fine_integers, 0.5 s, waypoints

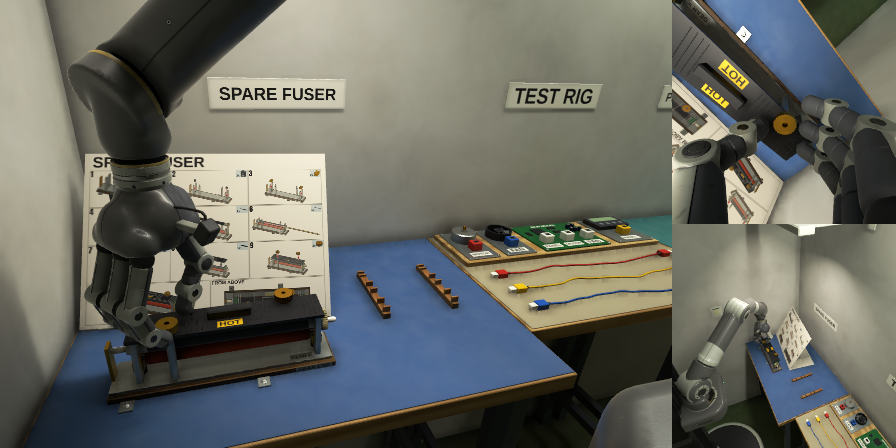R 500 453 123, 0 0 -100, -71 70 0, 34, tips 0 -30 176, 30 27 178, 0 28 178, -30 27 178. Camera 31 351 440, 89 -23 -39, -24 -97 3
49992,45313,12336,-12063,28980,1,3394,0,-2966,17563,3034,2734,17799,0,2757,17842,-3034,2745,17790

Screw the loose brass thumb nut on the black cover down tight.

50001,45303,11736,-24145,20081,-4,1870,0,-2074,17564,3034,2054,17804,0,2269,17846,-3034,2014,17794
